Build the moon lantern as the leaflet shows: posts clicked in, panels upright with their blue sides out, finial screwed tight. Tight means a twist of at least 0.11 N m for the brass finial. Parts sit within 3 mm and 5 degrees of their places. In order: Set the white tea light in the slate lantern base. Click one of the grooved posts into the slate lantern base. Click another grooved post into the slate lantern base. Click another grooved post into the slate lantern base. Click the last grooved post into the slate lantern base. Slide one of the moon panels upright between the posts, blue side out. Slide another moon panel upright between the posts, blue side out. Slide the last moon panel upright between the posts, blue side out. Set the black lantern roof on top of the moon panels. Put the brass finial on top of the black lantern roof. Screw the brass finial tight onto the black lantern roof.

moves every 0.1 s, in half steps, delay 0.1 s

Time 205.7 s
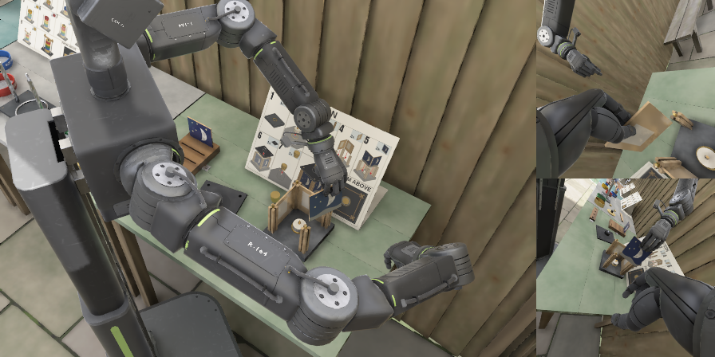C549 R572737392500600501456499590018t512517605i513561605m505536562r492533555l482533550e522672341 L539741451510599503461501592000t513468605i519456606m503455605r489457602l477459591e480662517

L489516494
L491508495m500502498e501514496
L494502494500498500500e498514499
L496498494
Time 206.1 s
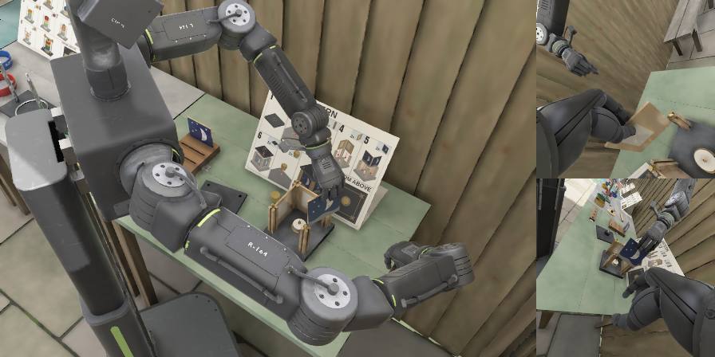C549 R572737392500600501456499590018t512517605i513561605m505536562r492533555l482533550e522672341 L538743450510599503460501592000t513468605i519456606m503456604r489457602l477460591e480664517

L497498495500494500500
L494500500500482500500e503490497
L488500504500470500500e502482501
L485498508500460500500e494490511
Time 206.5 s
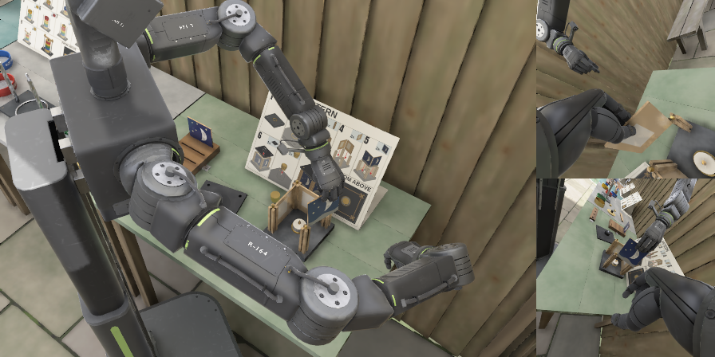C549 R572737392500600501456499590018t512517605i513561605m505536562r492533555l482533550e522672341 L538743450509599505452500588000t513468605i519456606m503456604r489457602l477460591e481662517

L482498509500458500500e488516517
L482496509500456500500
L484498509499460497500m501500500r501501500
L489498507499472497500
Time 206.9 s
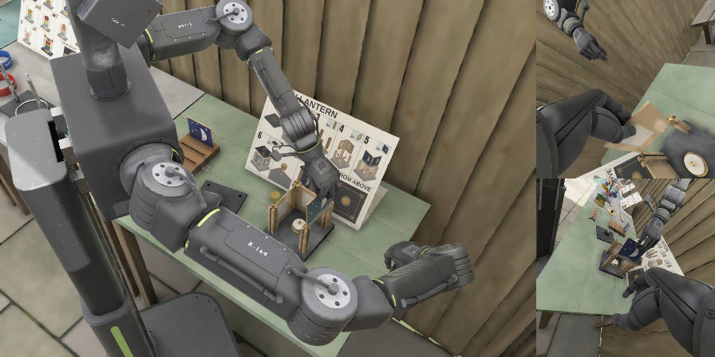C549 R572737392500600501456499590018t512517605i513561605m505536562r492533555l482533550e522672341 L536743451507599507432500573000t513468605i519456606m503456604r489457602l477460591e478666520

L494498504
L497498501500494500500
hold
hold
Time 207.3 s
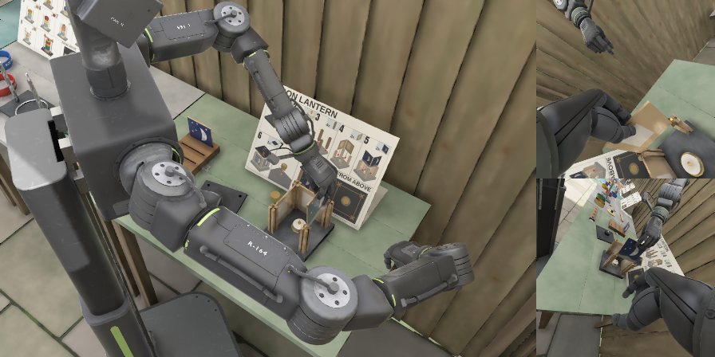C549 R572737392500600501456499590018t512517605i513561605m505536562r492533555l482533550e522672341 L535743452507599507427500569000t513468605i519456606m504455604r490457602l477460591e477668521

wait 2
L497498501498502499500
L497498501498504499500
L499500502497504501500
L501500504497502503500
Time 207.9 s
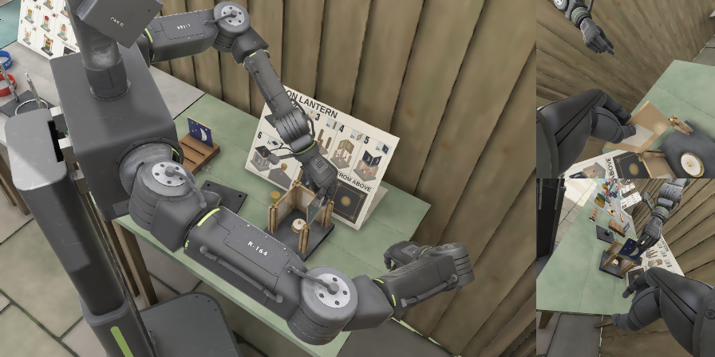C549 R572737392500600501456499590018t512517605i513561605m505536562r492533555l482533550e522672341 L535743452507599507428501570000t513468605i519456606m504455604r490457602l477460591e477668521

L501502504494502504500
L501502504
L501504504495500503500
L500506506497500503500i498512495m499500501l502501500
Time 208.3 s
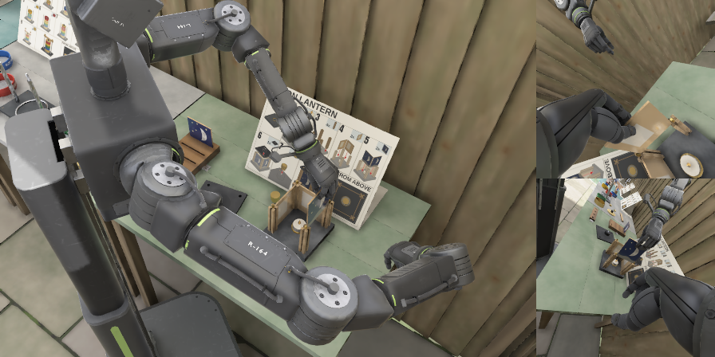C549 R572737392500600501456499590018t512517605i513561605m505536562r492533555l482533550e522672341 L536744452505600504429501570000t513468605i519456606m504455604r490457602l477460591e477667521

hold
L497500503497500501500t501485494m500502499
hold
L496498501
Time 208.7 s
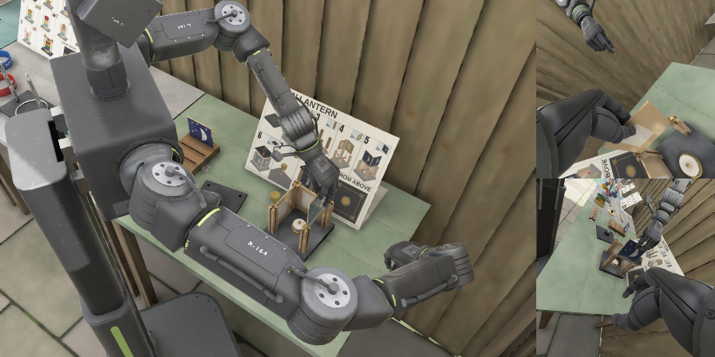C549 R572737392500600501456499590018t512517605i513561605m505536562r492533555l482533550e522672341 L536744453504600503429501570000t513468604i518456606m504456605r490457602l478459592e477667521

hold
hold
hold
L497514503499500502500
L499530504497500503500m500501500l500501499
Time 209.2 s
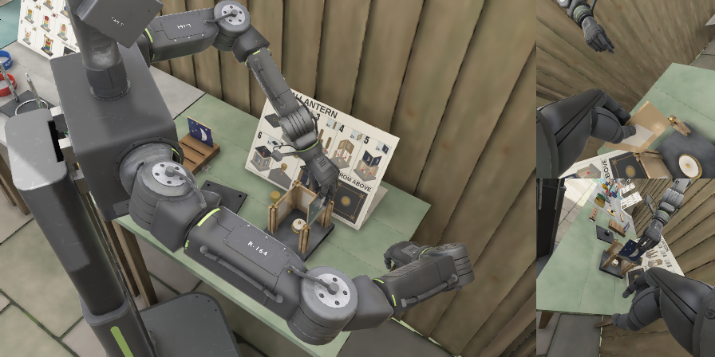C549 R572737392500600501456499590018t512517605i513561605m505536562r492533555l482533550e522672341 L536745453504600502429501570000t513468604i518456606m504456604r490457602l478460591e477667521

L500548506
L499560504496500501500
L497576503
L497586501
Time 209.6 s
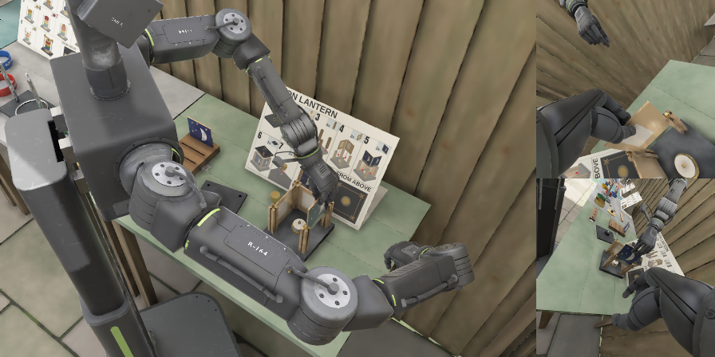C549 R572737392500600501456499590018t512517605i513561605m505536562r492533555l482533550e522672341 L537755453502600500429501570000t513468604i518456606m504456605r490457602l477460591e477674519

L497584501500500500500e496564473
L496574501
L496556501
L496538501
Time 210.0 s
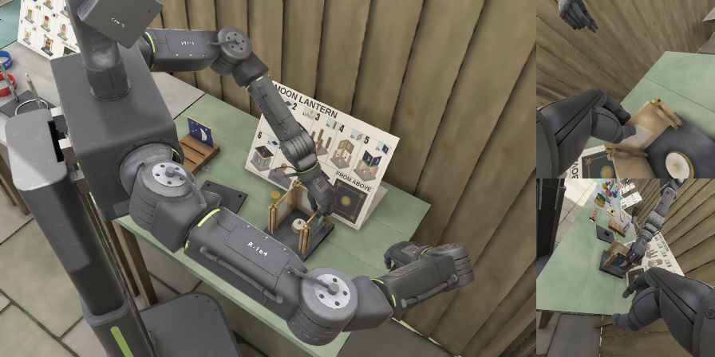C549 R572737392500600501456499590018t512517605i513561605m505536562r492533555l482533550e522672341 L537768454502600500429501570000t513468604i518456606m504456605r490457602l477460591e476683515

L496520501l499500500
L496508501
hold
hold
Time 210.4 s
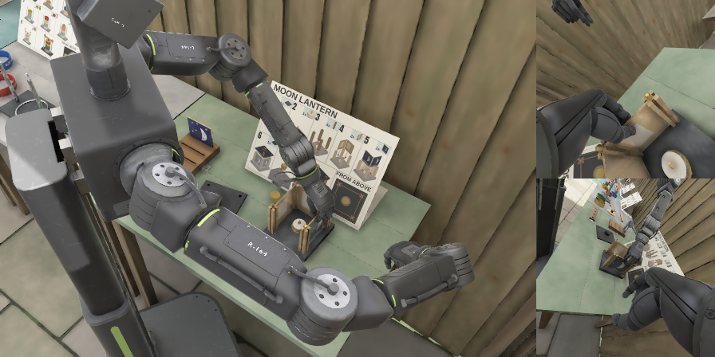C549 R572737392500600501456499590018t512517605i513561605m505536562r492533555l482533550e522672341 L537771453502600500429501570000t513468604i518456606m504456605r490457602l476459591e476685514

hold
Lt500492498i499506498
Lt499500500i500501500m500501500r500501500
Lt500501500i500499500m500499500r500499500l500499500
Lt500501500i500498500m500498500r500498500l499498500
Lt500502500i500495501m500497500r500497500l500498500
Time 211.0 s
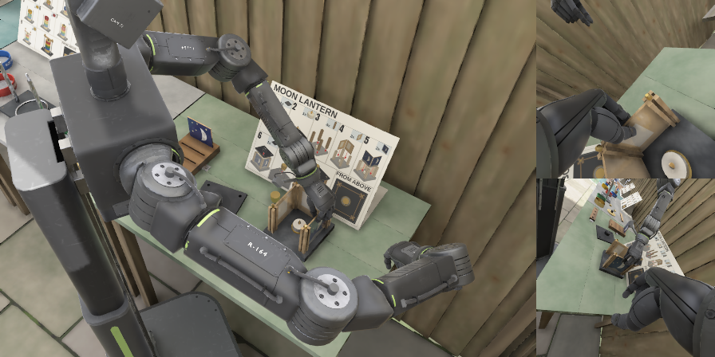C549 R572737392500600501456499590018t512517605i513561605m505536562r492533555l482533550e522672341 L537771453502600500429501570002t513470605i518455606m504455605r490456602l476458591e476685514

Lt500502500i500496500m500496500r500496500l500496500
Lt500504499i500492500m500496500r500496500l500496500
Lt500502500
Lt500501500i500495499r500496500l500496500
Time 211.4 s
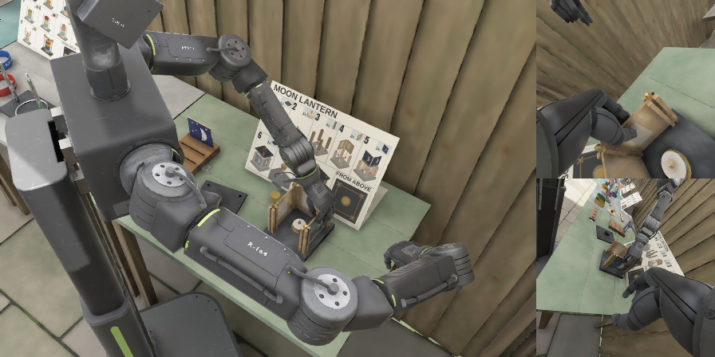C549 R572737392500600501456499590018t512517605i513561605m505536562r492533555l482533550e522672341 L537771454502600500429501570010t513473604i517449607m504450605r490452602l476454591e476685514

Li500499499m500499500l500493500
L496488499t500502500i500499499m500497500r500495500l499493501
L496472501l500494501
L491450508500502500500
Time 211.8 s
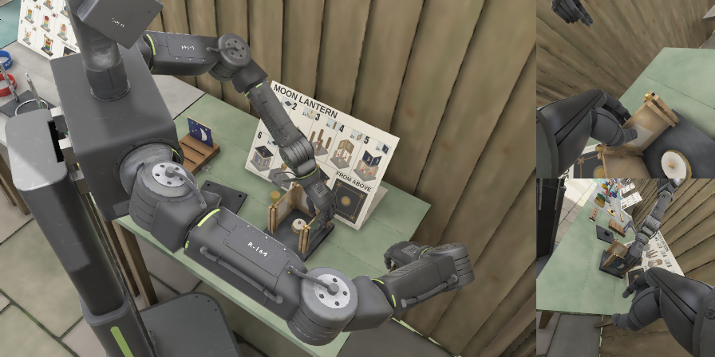C549 R572737392500600501456499590018t512517605i513561605m505536562r492533555l482533550e522672341 L537769453502600500429501570014t513474605i517447605m504448605r490447602l476446592e476684515

L481430519500508500500
L459432539500516500500r499500500
L435452562500528500500
L415478583499536502500
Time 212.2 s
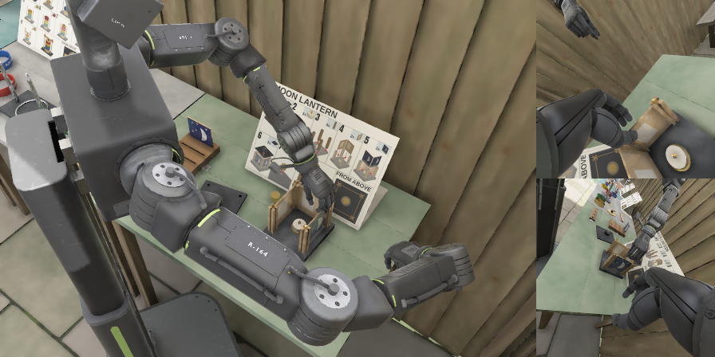C549 R572737392500600501456499590018t512517605i513561605m505536562r492533555l482533550e522672341 L530759461503600500437501578015t513475605i517447605m504447605r489446602l476445592e473675523

L407494595499540502500
L404500596499542502500
L402504596499544502500
L401504598499544502500
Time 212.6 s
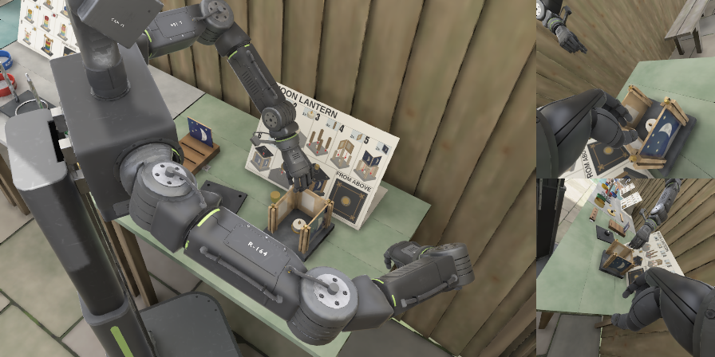C549 R572737392500600501456499590018t512517605i513561605m505536562r492533555l482533550e522672341 L516759475502600500455501589015t513475605i517447605m504447605r489446602l476445592e460673537

L401504598499544502500e396524558
L401504598501544503500e406512546
L401506598501544503500e413504538
L403506598501542503500e420500532
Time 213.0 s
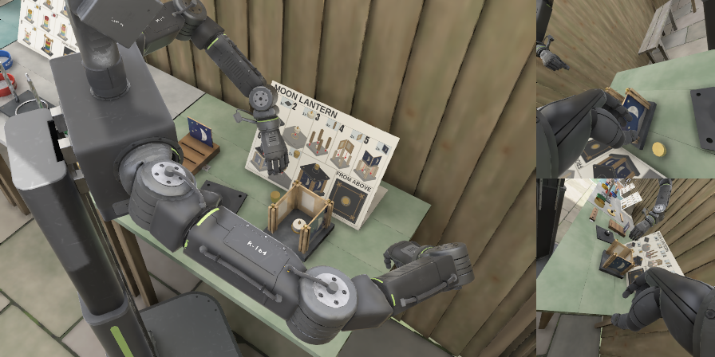C549 R572737392500600501456499590018t512517605i513561605m505536562r492533555l482533550e522672341 L500759492502600500479501598015t513475605i517447605m504447605r489446602l476445592e443676546

L403506598499542502500e423496527
L403504598501542503500e429492522
L403504598501544503500e435490518
L403504598501544503500e440488514
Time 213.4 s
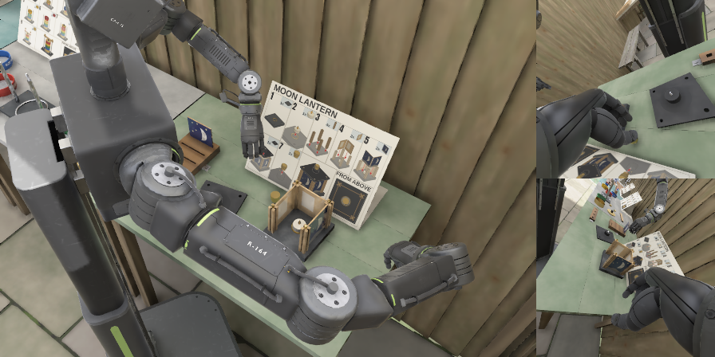C549 R572737392500600501456499590018t512517605i513561605m505536562r492533555l482533550e522672341 L484760508502600500504500600015t513475605i517447605m504447605r489446602l476445592e430674551

L403504598501544503500e446488511
L403504598501542503500e451488509
L404506596501542503500e451488507
L403504598501542503500e458490505
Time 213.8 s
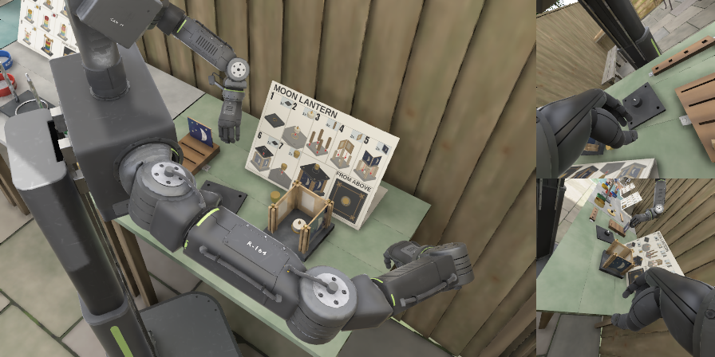C549 R572737392500600501456499590018t512517605i513561605m505536562r492533555l482533550e522672341 L469761525501600499529500596015t513475605i517447605m504447605r489446602l476445592e419672553

L403504598501544503500e459488503
L407508595501542503500e468492502
L412514586501538503500
L428526569501532503500
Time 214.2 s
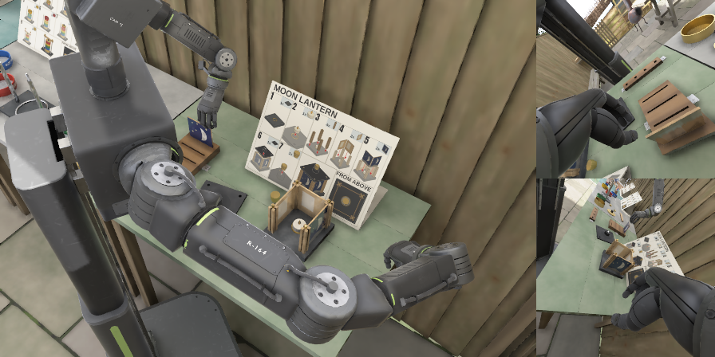C549 R572737392500600501456499590018t512517605i513561605m505536562r492533555l482533550e522672341 L453762541501600499551500586015t513475605i517447605m504447605r489446602l476445592e412670553

L453538545
L475538523502512501500
L489524509
hold
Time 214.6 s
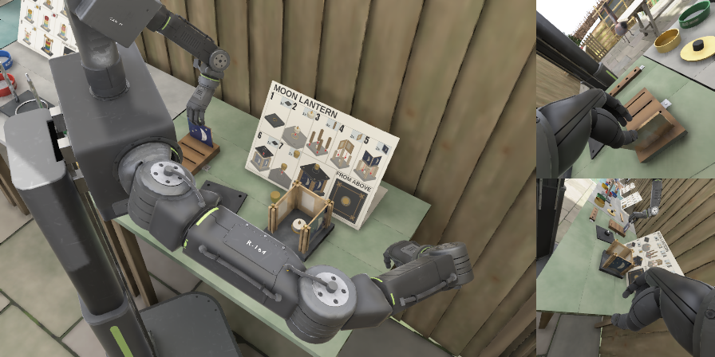C549 R572737392500600500456499590018t512517605i513561605m505536562r492533555l482533550e522672341 L447768547500600499559500581015t513475605i517447605m504447605r489446602l476445592e413672553

hold
hold
hold
hold
hold
